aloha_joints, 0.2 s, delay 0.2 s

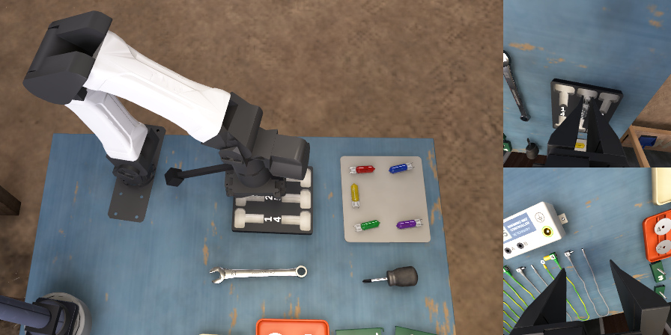R joints 0 26 75 81 90 1, 397 -296 115, -2 0 -100, 1 100 0, 75. L joints 5 -11 133 50 91 11, 261 276 39, 15 1 -99, -10 99 -1, 13. Camera 346 -56 989, -7 37 -93, 99 16 -1
[0.093, -0.198, 2.319, 0.869, 1.591, 0.196, 0.17, 0.008, 0.449, 1.301, 1.413, 1.569, 0.021, 1.00]

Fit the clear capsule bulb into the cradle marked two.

[0.089, -0.182, 2.346, 0.827, 1.591, 0.195, 0.15, 0.008, 0.449, 1.301, 1.413, 1.569, 0.021, 1.00]
